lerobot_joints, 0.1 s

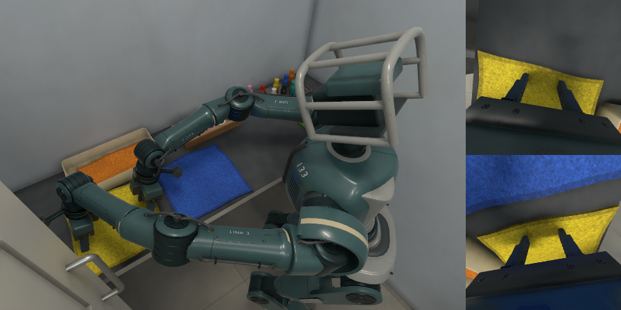R joints 101 -14 -102 47 -75 70 10, 551 157 20, 19 23 -96, -76 65 1, 58. L joints 104 20 -121 41 -78 77 68, 673 304 20, 19 23 -95, 76 -65 0, 58. Torso joints 245. Base. Camera 147 532 781, 20 -63 -75, -96 -29 -2
{"right_j1.pos": 100.8, "right_j2.pos": -13.6, "right_j3.pos": -102.3, "right_j4.pos": 47.2, "right_j5.pos": -74.8, "right_j6.pos": 69.7, "right_j7.pos": 10.4, "right_grip.pos": 53, "left_j1.pos": 104.2, "left_j2.pos": 20.1, "left_j3.pos": -121.4, "left_j4.pos": 41.0, "left_j5.pos": -77.6, "left_j6.pos": 76.9, "left_j7.pos": 67.9, "left_grip.pos": 53, "t1.pos": 244.6, "forward.pos": 0.0, "left.pos": 0.0, "turn_left.pos": 0.0}

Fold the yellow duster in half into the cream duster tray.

{"right_j1.pos": 100.4, "right_j2.pos": -13.6, "right_j3.pos": -102.5, "right_j4.pos": 47.2, "right_j5.pos": -75.0, "right_j6.pos": 69.3, "right_j7.pos": 10.5, "right_grip.pos": 53, "left_j1.pos": 103.9, "left_j2.pos": 20.1, "left_j3.pos": -121.5, "left_j4.pos": 41.0, "left_j5.pos": -77.6, "left_j6.pos": 76.5, "left_j7.pos": 68.0, "left_grip.pos": 53, "t1.pos": 244.5, "forward.pos": 0.2, "left.pos": 0.1, "turn_left.pos": 0.0}
